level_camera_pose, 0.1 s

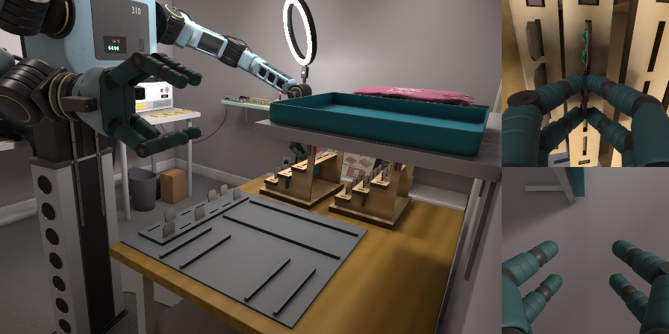R -76 67 410, 96 1 -27, 1 -100 0, 48, tips 18 -32 131, 19 32 131, -19 32 131, -19 -32 131. L 212 345 1203, 16 98 -11, 78 -20 -59, 0, tips 19 7 130, 19 -7 130, -19 -7 130, -19 7 130. Base. Camera 470, 2 31 95, 100 -5 0
R481517353596501473501400500048t500500500i500500500m500500500r500500500 L553586551516598489578480441000t500500500i500500500m500500500r500500500 B500500500

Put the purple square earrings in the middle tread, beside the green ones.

R481517353596501473500400499048m500501500 Lt500491496i499514493m499513494r499488495
